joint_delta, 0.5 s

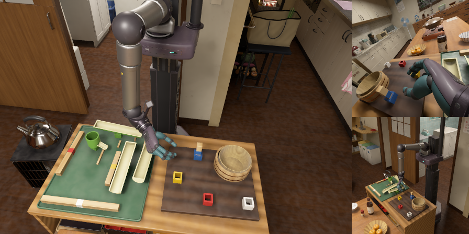R joints 2 81 -4 99 -57 -70 73, 508 162 108, -7 87 -50, 100 9 2, 38, tips 15 20 124, 23 73 125, 6 73 125, -10 40 66, -21 39 60. Torso joints 874. Base. Camera 1071 245 853, -71 -10 -70, -18 98 4

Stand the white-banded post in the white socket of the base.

R458407358428455708537499t500500500i500500500m500501500r500500500l500500500 B500500500
